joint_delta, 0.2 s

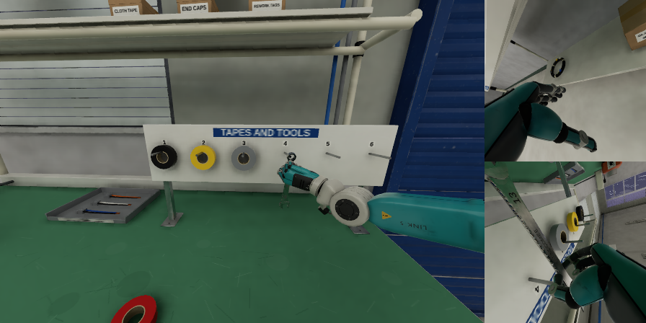R joints 57 123 -61 117 -69 -26 75, 334 -416 1091, 71 -65 27, 68 74 -1, 3, tips 12 20 72, 12 38 72, 4 29 42, -6 26 38, -14 27 34. L joints -16 12 -17 135 -9 -75 21, 251 107 730, 0 0 -100, -100 0 0, 63, tips 10 8 81, 14 -69 82, 3 -70 83, -8 -70 80, -19 -69 68. Torso joints 281. Head -42 16. Camera 119 -64 1218, 72 -64 -28, -67 -75 0

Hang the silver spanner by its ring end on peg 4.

R500471507461471516521497t500506497i501495497m500501499r499501499l500501500
